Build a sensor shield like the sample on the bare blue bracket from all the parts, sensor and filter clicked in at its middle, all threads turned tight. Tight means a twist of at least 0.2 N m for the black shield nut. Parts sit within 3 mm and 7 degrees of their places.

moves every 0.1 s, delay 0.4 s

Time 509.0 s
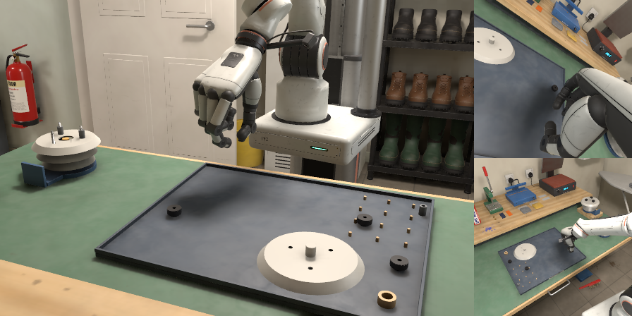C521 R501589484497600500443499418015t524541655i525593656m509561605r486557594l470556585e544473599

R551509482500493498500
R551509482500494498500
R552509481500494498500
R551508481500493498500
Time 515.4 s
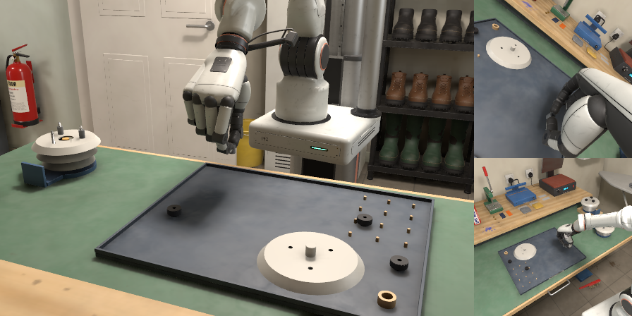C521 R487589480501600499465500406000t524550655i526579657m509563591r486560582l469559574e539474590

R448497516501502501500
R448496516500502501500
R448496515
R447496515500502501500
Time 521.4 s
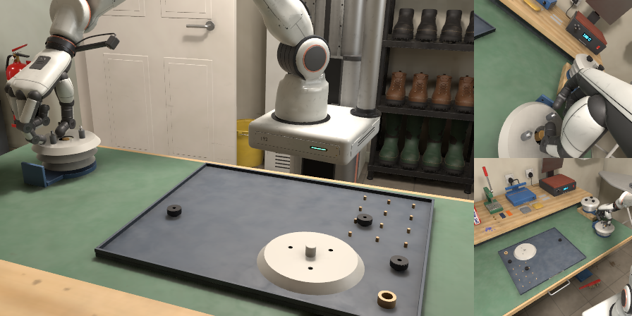C521 R397593506499600498457498410018t524539655i524594657m509562602r486558587l469556579e495491577

Rr500500503l501500502
R501492501
R501480501l500499502
R503466500
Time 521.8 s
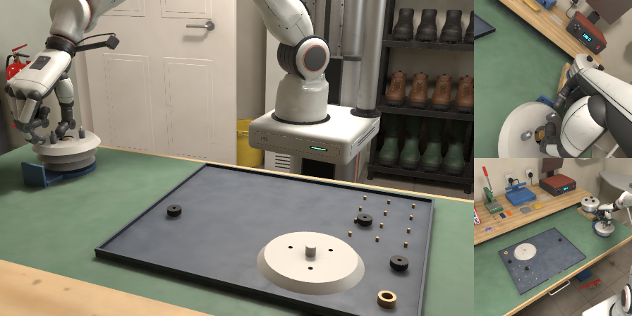C521 R397593506499600498457498410018t524539655i524595656m509562605r486558592l469557582e495491577

R506457497500501500500
R516463490l501500500
R531482479500501499500
R542500471500502499500
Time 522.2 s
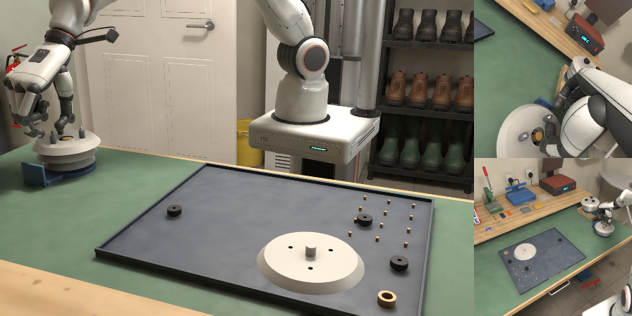C521 R397586506499600498457498410018t524539655i524595656m509562605r486558594l469556584e498489578

R545507469
R544507470501502500500
R543507471500502500500
R544507470500502500500
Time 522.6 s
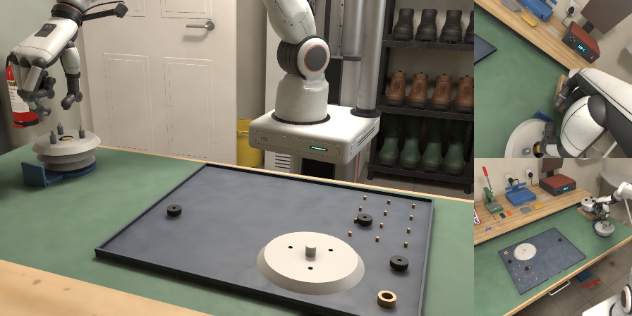C521 R408577498499600498455498411018t524539655i524595656m509562605r486558594l470556584e507484578

R544508470500502500500
R544508470500502500500
R544508470
R543507471500502499500
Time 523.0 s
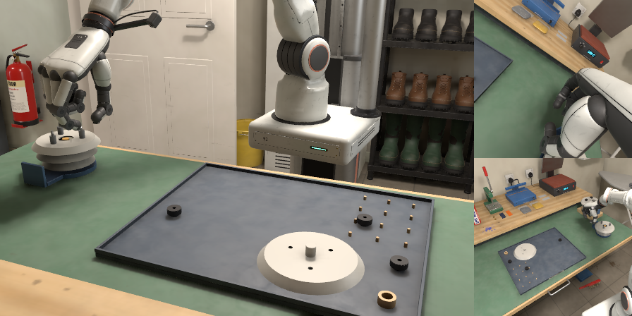C521 R427580484499600499452499412018t524539655i524595656m509562605r486558594l470556584e516481576

R544507470
R543507471499502500500
R544508470499502500500
R544508470500502500500
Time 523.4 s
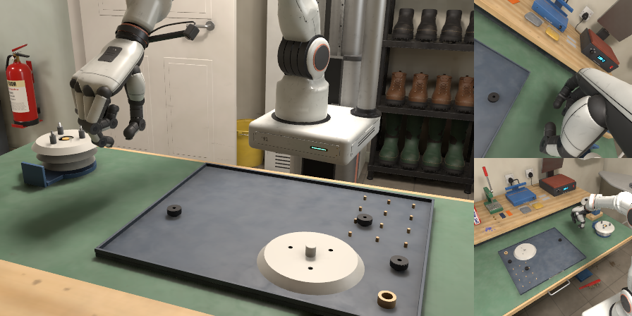C521 R446584471499600500449499414018t524539655i524595656m509562605r486558594l470556584e522480574

R543508471500502499500
R543507471499502499500
R544507470499502499500
R543508470500502500500
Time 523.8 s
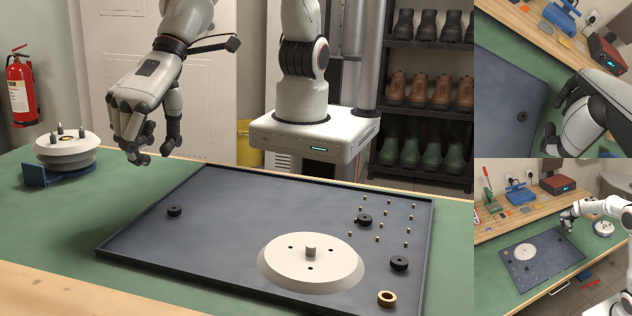C521 R464588458499600500446499416018t524539655i524595656m509562605r486558594l470556584e527480569

R543508471500502500500
R543507471499502499500
R543507471499502499500
R542508471500502500500
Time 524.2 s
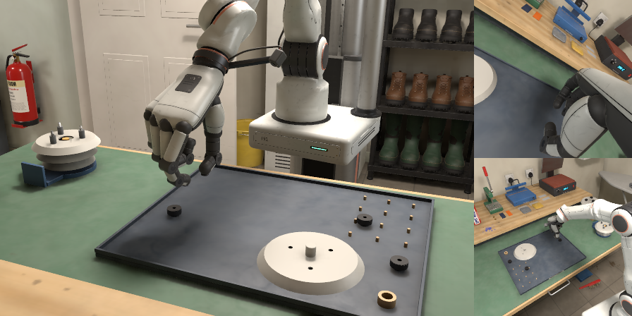C521 R483592444499600500444500417018t524539655i524595656m509562605r486558594l470556584e530482562

R543508471500502500500
R543507471499502500500
R541507473
R536506476499501499500
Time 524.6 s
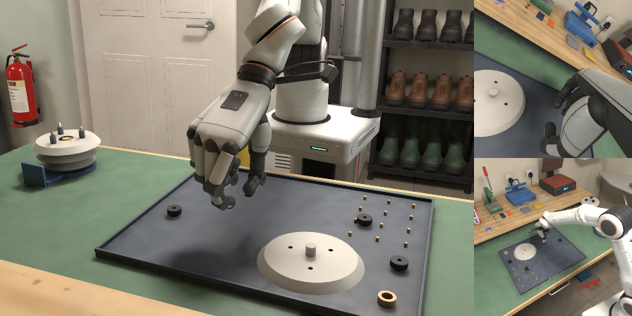C521 R502596431500600501441500419018t524539655i524595656m509562605r486558594l470556584e535487553

R527505482500501499500
R516502489
R507500496499500500500
hold
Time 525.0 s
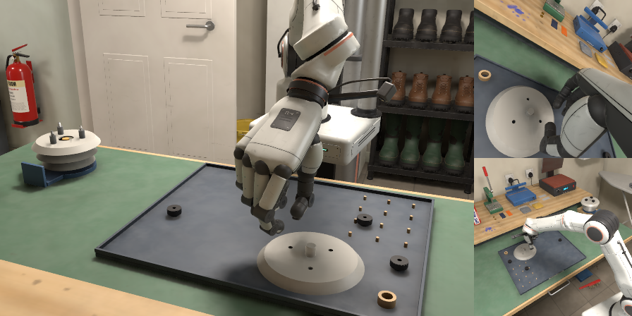C521 R520599419500600501439500421018t524539655i524595656m509562605r486558594l470556584e541493543

hold
hold
R500499501
hold
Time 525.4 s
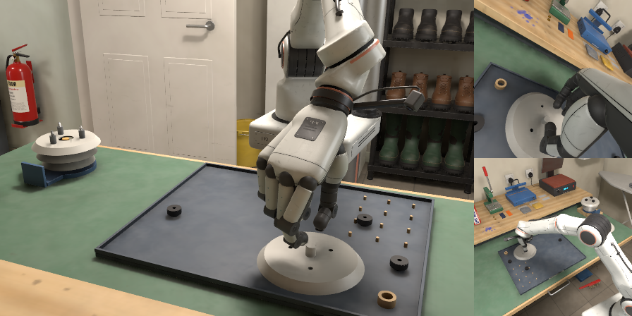C521 R524600416499600501438500421018t524539655i524595656m509562605r486558594l470556584e543495540

R499499502
hold
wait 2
R499506501t500505500i500495500
R499514501
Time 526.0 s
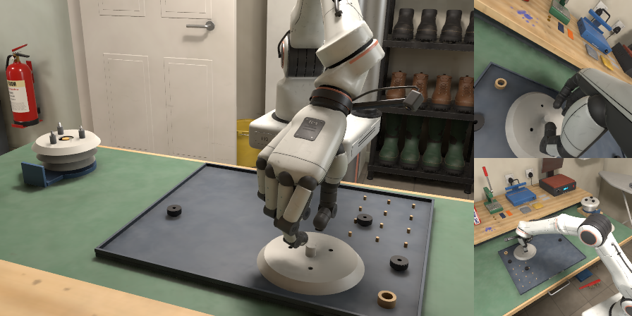C521 R524600416500600501438500421018t524539655i524595656m509562605r486558594l470556584e543495540

R499518502
R500515502i500495500
R500507501t500501500
R500501501t500501500i500495500
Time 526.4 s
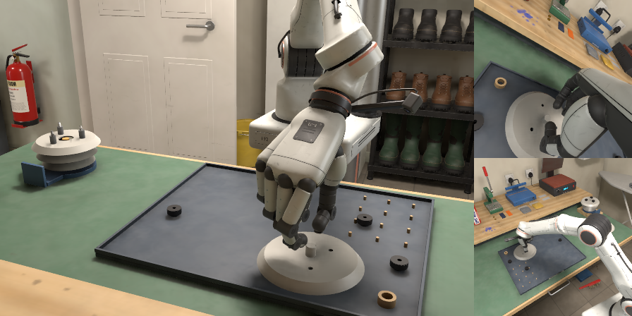C521 R524603416500600501438500421013t524542655i524592656m509562605r486558594l470556584e543496539

Rt500503500i500495500
Rt500503500i501495500
Rt500504500i501495500
Rt500504500i501495500
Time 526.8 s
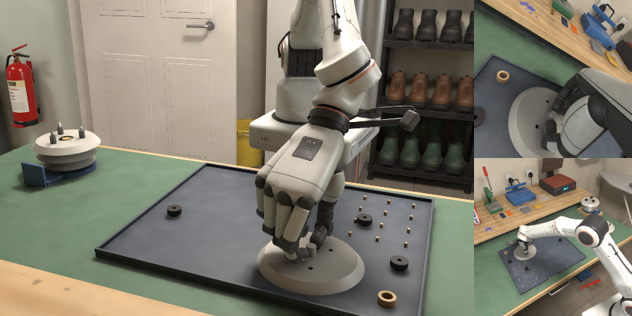C521 R524608416500600501438500421008t524545655i525587657m509562605r486558594l470556584e543497538

Rt500504500i500498500
Rt500500499i500498499
Rt501503498i501495497m500500497r500500497l500500498
Rt501505496i501493495m500500495r500500496l501500496
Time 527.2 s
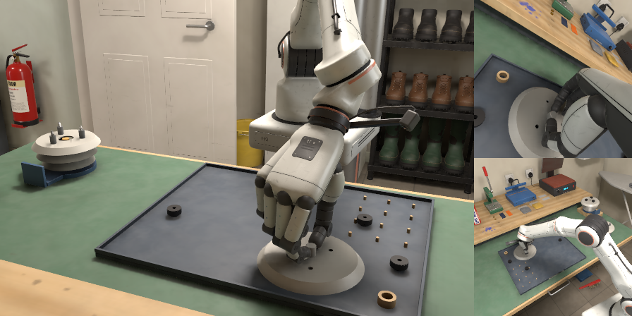C521 R524608416500600500438500421002t524549655i526582658m509562605r486558594l470556584e543497538

Rt501507497i501493496r500500496
Rt501508497i501493497m500500495r500500496l501501496
Rm500500496r500500496l501501496
Rm500500496r500501496
Ri501493497m500500496r500501496l500501497
Rm500500496r500501496l500501497
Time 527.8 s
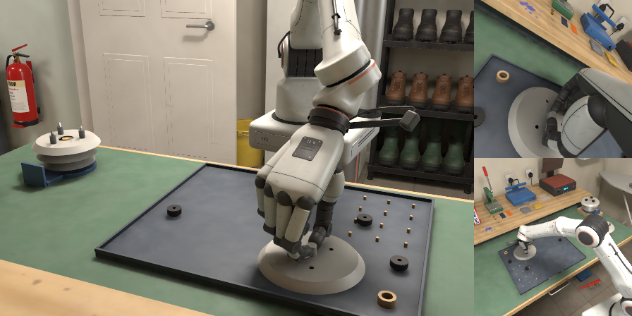C521 R524608416500600501438500421001t524549654i526581656m509562600r486557590l470556581e543497538

Rt501507497m500500496r500501496l500501497
R499497502m500501496r500501496l500501497
R494489505500501500500
R487480509m500502498r499502498l500501498
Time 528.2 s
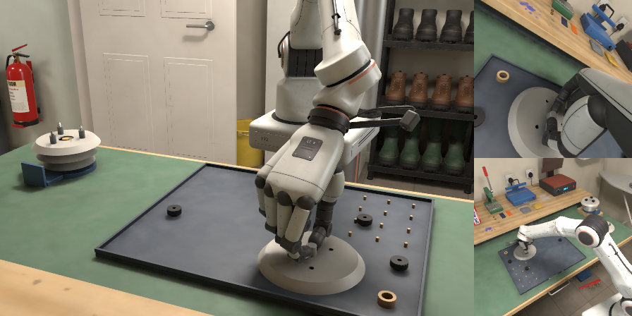C521 R524608416500600500438500421001t524549654i526581656m509562595r486558585l470557576e543497538

R473480518500502500500
R460486526500503500500
R454490530500503500500
R454489530500503500500
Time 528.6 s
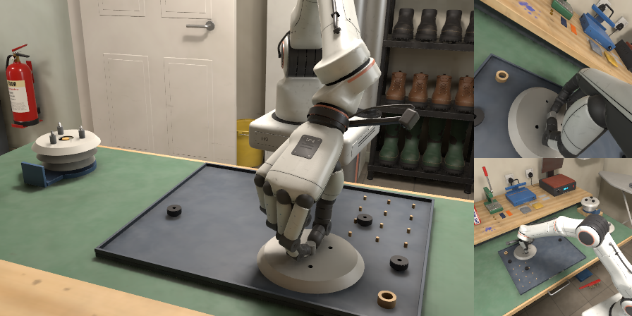C521 R522605417499600501438500422001t524549654i526581656m509563590r486559581l469559573e542495540

R455490531500504500500
R454490531500504500500
R455490530500504501500
R454489530500504501500
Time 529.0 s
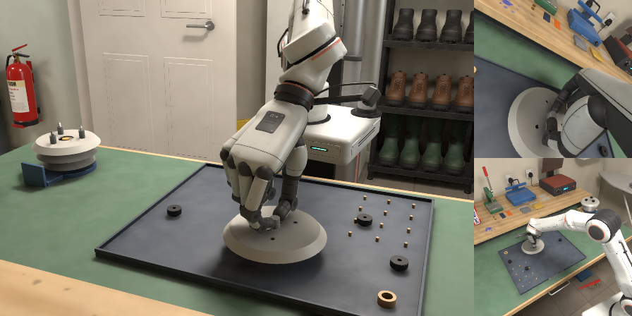C521 R505599428499600500435500424002t524549654i526581656m509564590r486560580l469559572e536488550

R455490530500503501500
R453490531500503501500
R454489530500504501500
R454490531501504501500
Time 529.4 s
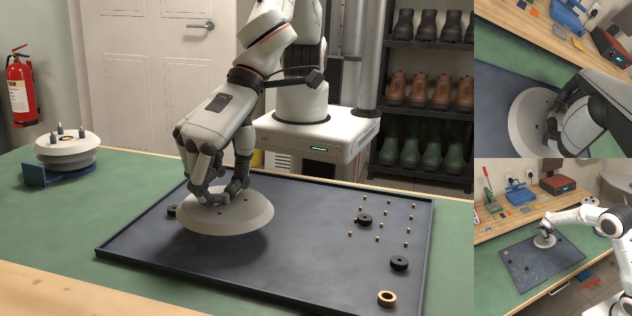C521 R486595440499600499430499428002t524549654i526581656m509564590r486560580l469559572e531484558

R455490530500503501500
R455490530500503500500
R455489530500504501500
R455489530500504501500
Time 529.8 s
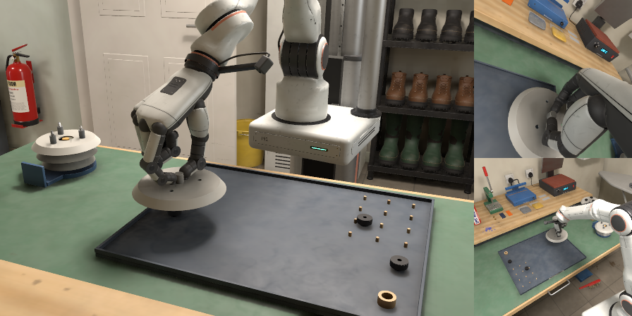C521 R465591453499600499427498432002t524549654i526581656m509564590r486560580l469559572e527482565

R455490530500504501500
R454490530500504501500
R455490530500504501500
R455490531500503501500
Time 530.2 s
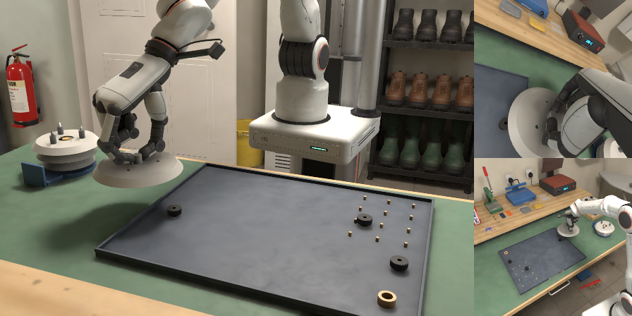C521 R446587466498600499424498435002t524549654i526581656m509564590r486560580l469559572e523481570

R456489530500503501500
R458491528500504501500
R467495522500503501500
R477499517500502501500
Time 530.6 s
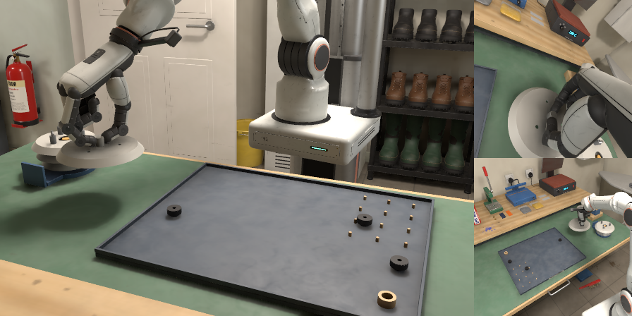C521 R426584479498600498420498440002t524549654i526581656m509564590r486560580l469559572e517482573

R488500509
hold
hold
hold
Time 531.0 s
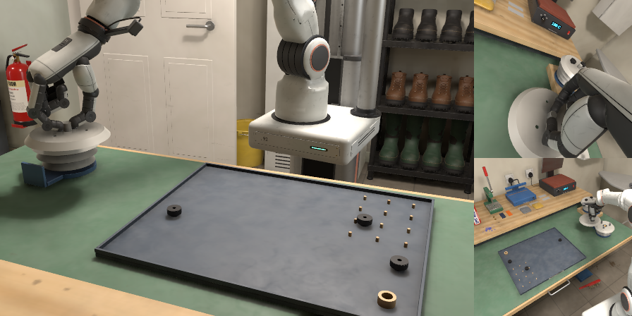C521 R409581489498600498418497443002t524549654i526581656m509564590r486560580l469559572e512483574

hold
hold
hold
hold
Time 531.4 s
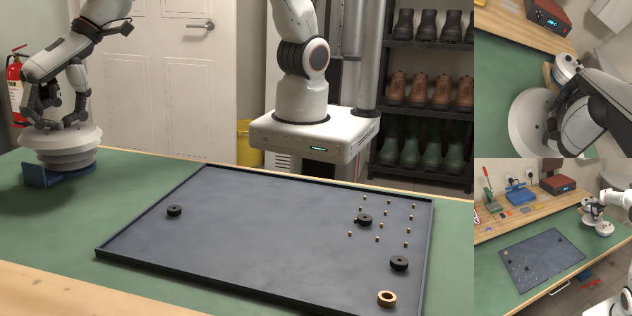C521 R407581491497600498418497443002t524549654i526581656m509564590r486560580l469559572e511483574

hold
R499500510
R496501520
R492501531500501499500
R490501537
R490502539
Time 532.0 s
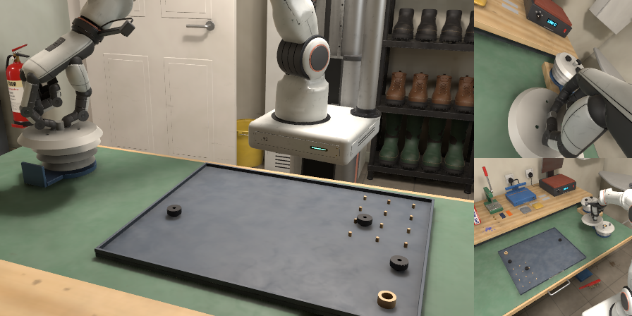C521 R407581491497600498418497443002t524549654i526581656m509564590r486560580l469559572e512483574

R491503536
R493505528500501499500
R496506517
R498504508
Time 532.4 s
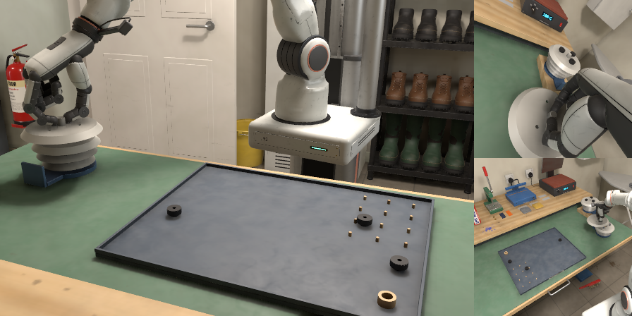C521 R404582504498600498417497444002t524549654i526581656m509564590r486560580l469559572e512481580

hold
R501498501
hold
hold
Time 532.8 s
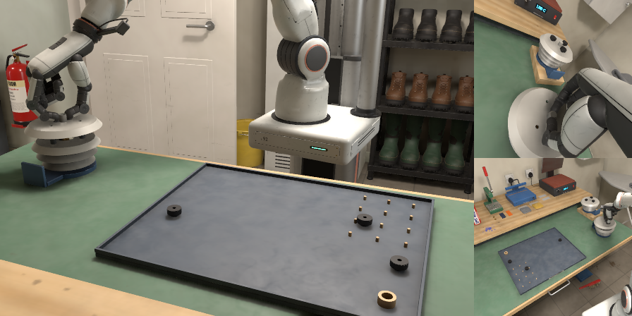C521 R401585515499600498417498445002t524549654i526581657m509564590r486560580l469559572e511481582

hold
R501500500
R501502500
R501503501
